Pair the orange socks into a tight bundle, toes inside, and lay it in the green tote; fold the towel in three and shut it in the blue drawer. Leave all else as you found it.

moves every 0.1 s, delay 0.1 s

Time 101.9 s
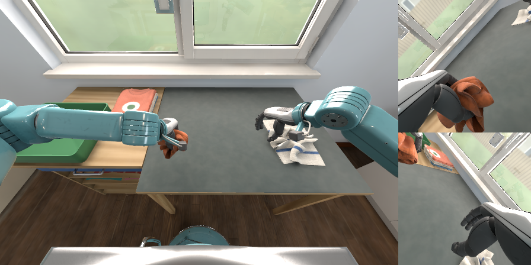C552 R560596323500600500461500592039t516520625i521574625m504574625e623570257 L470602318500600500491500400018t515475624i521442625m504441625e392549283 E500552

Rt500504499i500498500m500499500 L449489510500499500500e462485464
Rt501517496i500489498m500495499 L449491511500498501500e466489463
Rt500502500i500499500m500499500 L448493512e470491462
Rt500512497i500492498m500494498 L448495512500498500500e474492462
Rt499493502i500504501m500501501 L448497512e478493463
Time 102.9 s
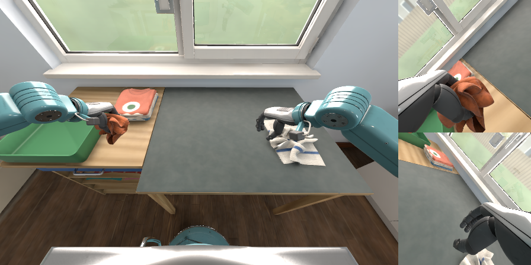C552 R560596323500600500461500592030t515525625i521569625m504569625e623570257 L414597330500600499496499400018t515475624i521442625m504441625e368542247 E500552

L448501512501499500500
L448500512501499500500
L448501512
L449501513500499500500
L448501513500498500500
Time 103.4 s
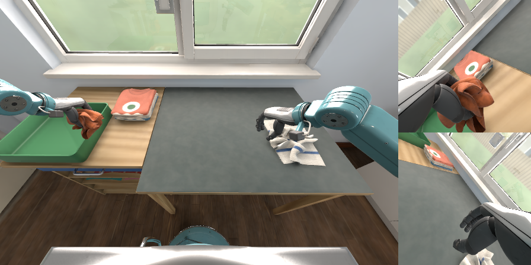C552 R560596323500600500461500592030t515524625i521569625m504569625e623570257 L389598336500600500498500400018t515475624i521442625m504441625e367541243 E500552

L449502512
L451507510
L453514508e504501512
L456522506500499501500
L459528504
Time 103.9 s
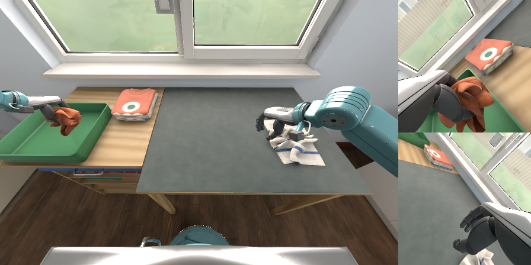C552 R560596323500600500461500592030t515524625i521569625m504569625e623570257 L359602342501600500500500400018t515475624i521442625m504441625e369543249 E500552

L465535502
L471536501
L480534500
L487532500
L494530500
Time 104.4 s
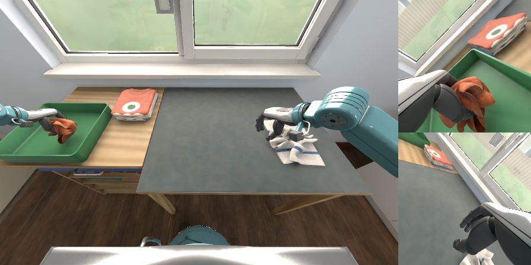C552 R560597323500600500461500592030t515524625i521569625m504569625e623570257 L345619342500600499500499400018t515475624i521442625m504441625e373551257 E500552

L498527500
L500516500
hold
L500500500
hold
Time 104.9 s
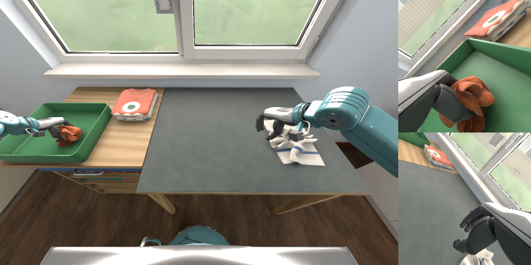C552 R560596323500600500461500592030t515524625i521569625m504569625e623570257 L343629342500600499500499400018t515475624i521442625m504441625e377557262 E500552

Li501500500
Lt500503501i501494502m500498501
Lt500513502i501481503m500486503
Lt500526501i500466502m500469503
Lt501530499i499467499m500465501
Li499475496m500468497
Lt500514497i500485496
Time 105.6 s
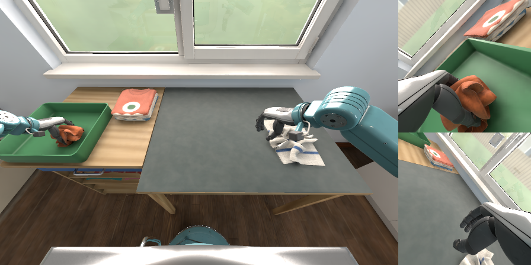C552 R560597323500600500461500592030t515524625i521569625m504569625e623570257 L343629342500600499500499400073t515499626i521409628m504413629e377557262 E500552

Lt500506498m500490498
hold
hold
hold
hold
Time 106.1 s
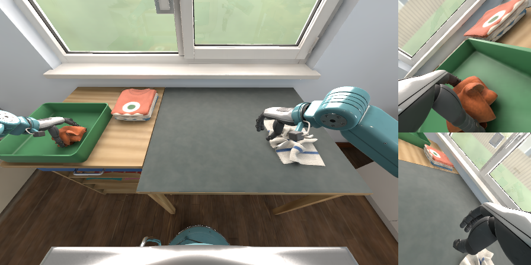C552 R560597323500600500461500592030t515524625i521569625m504569625e623570257 L343629342500600499500499400096t515512623i521394624m504394625e377557262 E500552

hold
hold
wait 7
L500483500
L502466499
L510461496500502500500
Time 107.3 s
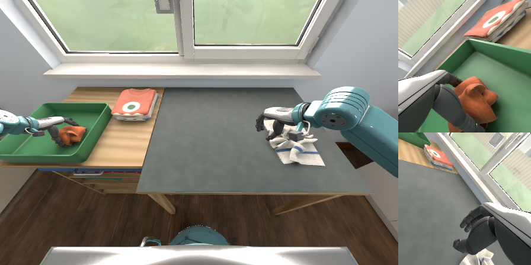C552 R560597323500600500461500592030t515524625i521569625m504569625e623570257 L343627342500600499500499400096t515512623i521394624m504394626e376556260 E500552

L520464493500503500500
L530468489500504500500
L537471487500505499500
L541475486500506499500
L543478485500508499500
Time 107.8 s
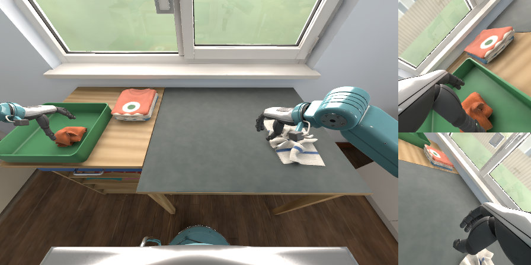C552 R560597324500600500461500592030t515524625i521569625m504569625e623570257 L358607338500600500494500400096t515512623i521394624m504394625e367544244 E500552

L544483485500510499500
L545488484500511499500
L547493484500512499500
L548496484501513499500
L548498483501513499500
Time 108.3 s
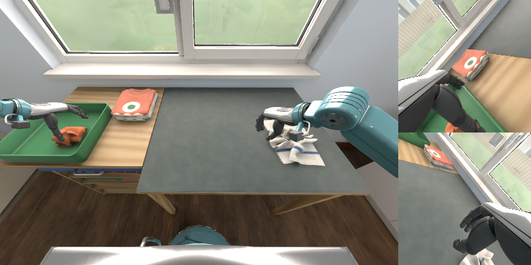C552 R560597323500600500461500592030t515524625i521569625m504569625e623570257 L382600329500600501475501403096t515512623i521394624m504394625e366541235 E500552

L548498483500513499500
L548498483500513499500
L548498483500514499500
L548498483501514499500
L545498485501513500500
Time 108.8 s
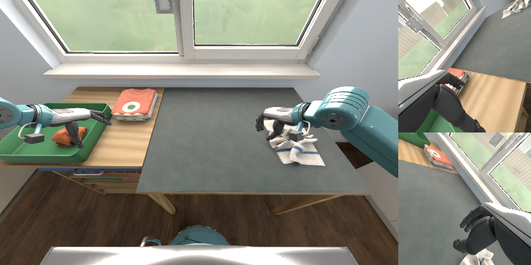C552 R560597323500600500461500592030t515524625i521569625m504569625e623570257 L408598320501600502452502412096t515512623i521394624m504394625e366541234 E500552

L528499491500508500500
L510500497
hold
hold
hold
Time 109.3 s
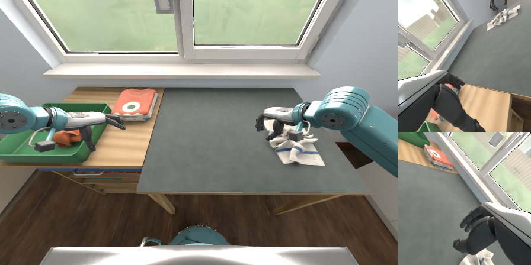C552 R560596323500600500461500592030t515524625i521569625m504569625e623570257 L418598317501600502443503418096t515512623i521394624m504394625e366542236 E500552

L500500500 B499503500
B498509500
B496515500
B495521500
B494526500
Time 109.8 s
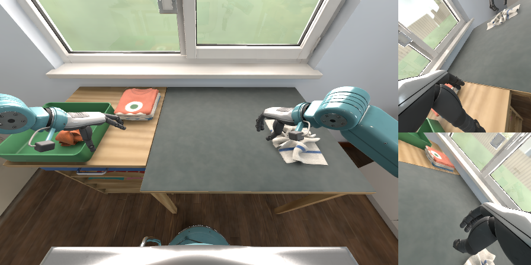C552 R560597323500600500461500592030t515524625i521569625m504569625e624570257 L418598317501600502444502417096t515512623i521394624m504394625e367542236 E500552

B493532500
B491537500
B490542500
B489547501
B488551501
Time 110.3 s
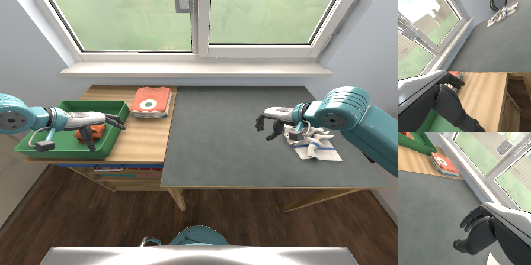C552 R559597323500600500461500592030t515524625i521569625m504569625e623570257 L418598317501600502444502417096t515512623i521394624m504394625e365542236 E500552

B487555500
B486558500
B485561500
B484564501
B484566501
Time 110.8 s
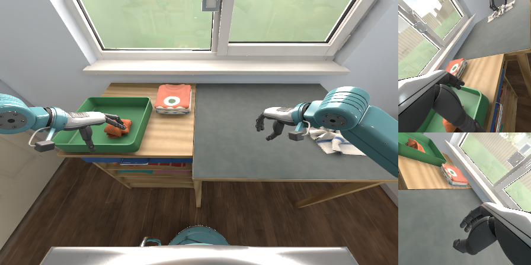C552 R559597323500600500461500592030t515524625i521569625m504569625e627570258 L418598317501600502444503417096t515512623i521394624m504394625e369542237 E500552

B484568500
B484569500
B483570500
B483570501
B483569501
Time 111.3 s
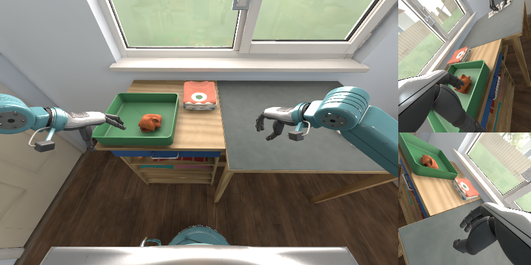C552 R560596324500600500461500592030t515524625i521569625m504569625e623570257 L418598317501600502444503417096t515512623i521394624m504394625e366542236 E500552

B484568500
B484567500
B484565501
B485562501
B486560500
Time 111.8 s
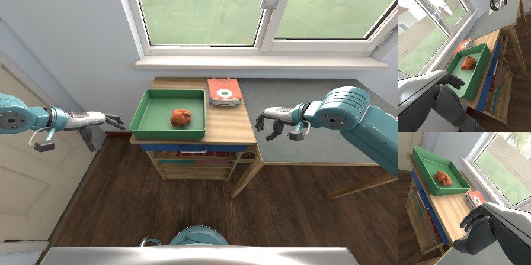C552 R560596323500600500461500592030t515524625i521569625m504569625e627570258 L418598317501600502444503417096t515512623i521394624m504394625e369542237 E500552

B487557500
B488552500
B488548500
B489544500
B491539501
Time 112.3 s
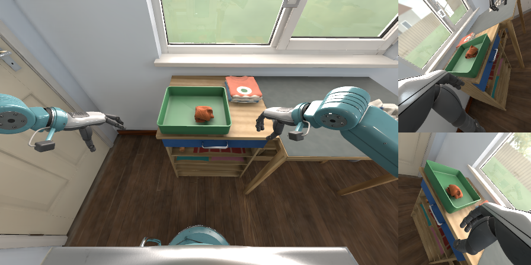C552 R560597323500600500461500592030t515524625i521569625m504569625e626570258 L418598317501600502444503417096t515512623i521394624m504394625e368542237 E500552

B492534501
B493528500
B494523500
B496517500
B498511500
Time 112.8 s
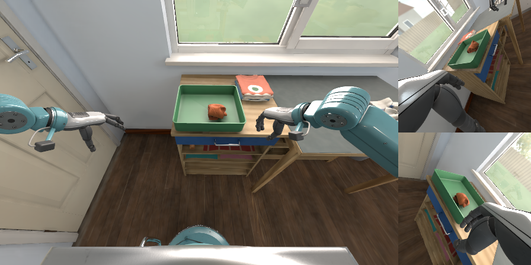C552 R560596324500600500461500592030t515524625i521569625m504569625e624570257 L418598317502600502444503417096t515512623i521394624m504394625e366542236 E500552

B499505500
hold
hold
hold
hold
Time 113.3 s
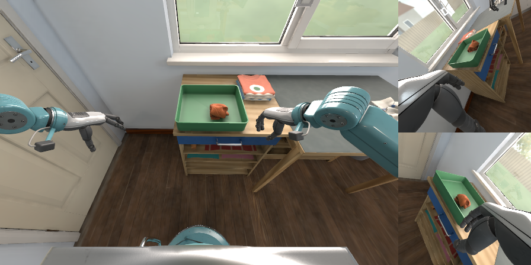C552 R560597323500600500461500592030t515524625i521569625m504569625e623570257 L418598317501600502444503417096t515512623i521394624m504394625e366542236 E500552

R490515504504507501500 L506500500500504500500t500491502i500504502m500504500
R479530509509513502500 L513501501501508500500t500485502i500509502m500510500
R474537510511515503500 L517502502501510499500t500484501i500512501m500512500
R475537509511515503500 L517501501500510499500t500489500i500512500m500511500
R476539507513514502500 L519501500500510499500t500490500i500510500m500512500
